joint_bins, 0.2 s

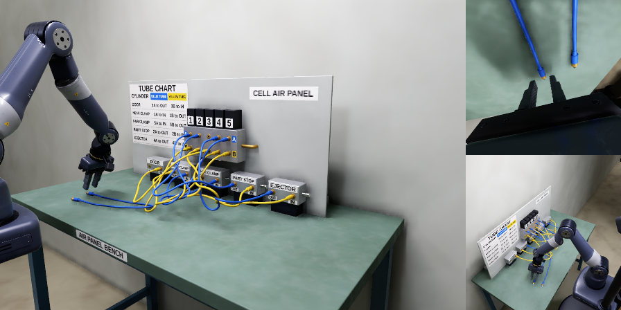R joints -15 47 94 41 44 -116, 459 214 41, -9 45 -89, -98 -18 1, 28. Torso joints 548. Base. Camera -160 -943 390, 77 61 -20, 62 -79 -1

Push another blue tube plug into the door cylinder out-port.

128 136 129 135 121 121 65 128 128 128 128
